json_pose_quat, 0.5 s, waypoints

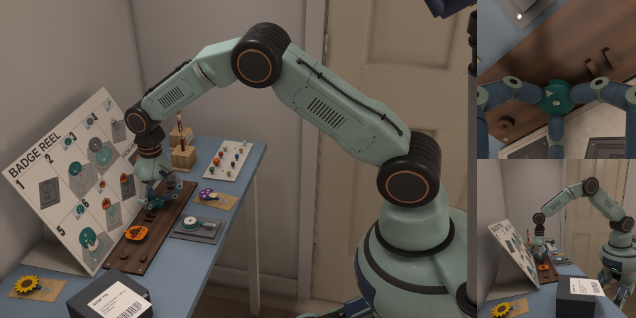R 515 -242 783, 1 0 -100, 100 6 1, 33, tips 0 -25 132, 22 12 132, -21 12 132. Camera 344 822 1578, -4 -84 -54, -100 7 -4
{"arm": {"position": [0.515, -0.242, 0.783], "rotation": [0.006, 0.685, 0.729, 0.004], "gripper": 0.033, "thumb": [0.000, -0.025, 0.132], "index": [0.022, 0.012, 0.132], "middle": [-0.021, 0.012, 0.132]}}

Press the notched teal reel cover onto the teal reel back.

{"arm": {"position": [0.462, -0.185, 0.817], "rotation": [0.006, 0.681, 0.732, 0.004], "gripper": 0.019, "thumb": [0.000, -0.019, 0.129], "index": [0.013, 0.007, 0.128], "middle": [-0.013, 0.007, 0.128]}}
